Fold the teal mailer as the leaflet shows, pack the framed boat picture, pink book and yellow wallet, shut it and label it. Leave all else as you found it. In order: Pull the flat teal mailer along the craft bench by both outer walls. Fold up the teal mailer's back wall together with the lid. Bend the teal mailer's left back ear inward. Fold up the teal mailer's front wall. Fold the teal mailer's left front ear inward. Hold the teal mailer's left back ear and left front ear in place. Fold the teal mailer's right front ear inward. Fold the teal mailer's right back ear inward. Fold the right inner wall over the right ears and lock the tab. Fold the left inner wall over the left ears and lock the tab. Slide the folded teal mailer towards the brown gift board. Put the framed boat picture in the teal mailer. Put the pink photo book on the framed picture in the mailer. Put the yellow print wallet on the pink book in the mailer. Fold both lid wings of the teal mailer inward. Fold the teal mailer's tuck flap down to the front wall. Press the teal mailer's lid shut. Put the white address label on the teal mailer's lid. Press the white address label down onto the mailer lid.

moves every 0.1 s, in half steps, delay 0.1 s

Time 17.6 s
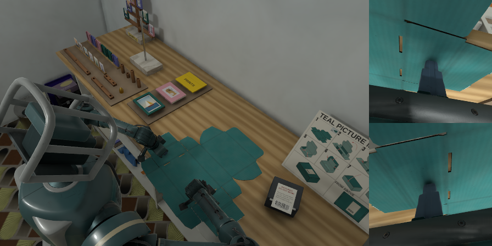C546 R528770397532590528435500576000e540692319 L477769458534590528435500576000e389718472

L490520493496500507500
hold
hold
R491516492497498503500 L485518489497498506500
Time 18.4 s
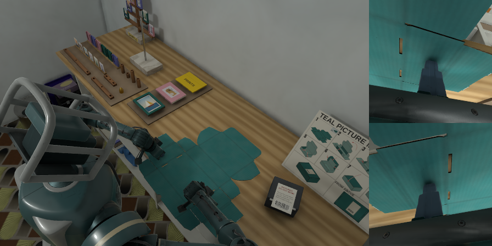C546 R526769396531590529433500574000e540693317 L473769455532590529433500574000e388718472

R490516491494496503500 L481518485
hold
R494516495496500504500
hold
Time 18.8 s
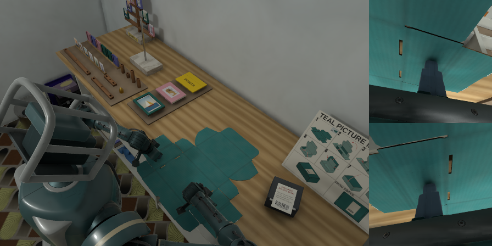C546 R525770395531591529431500573000e540693317 L470770453532590529432500573000e386719472

R490504493 L491502495
R483484495499500504500 L491476495
R459476500506498511500 L503456508491500498500
R424480503516498518500 L518452528481500488500
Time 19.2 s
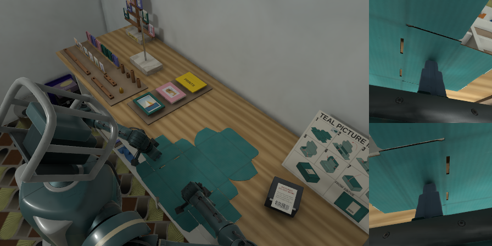C546 R523767395529591529431498573000e541692316 L469766453530591528432501573000e386719472

R395494504522498523500e496522496 L535466548465500479500
R383500506524498524500 L545476566452502469500
R383502506524498524500 L553480578447502463500
R383502506525498526500 L554480583446502461500
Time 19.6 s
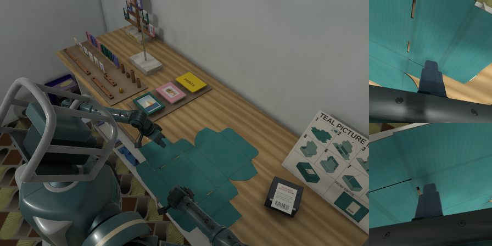C546 R501766396513589544432476570000e540696315 L477760464546589502435532569000e379713474

R403506505521498522500 L554478583446500461500
R436518504513498515500e488538508 L554478583445500460500
R469528504509498508500 L557486571445500460500
R492536503 L560500553445498460500
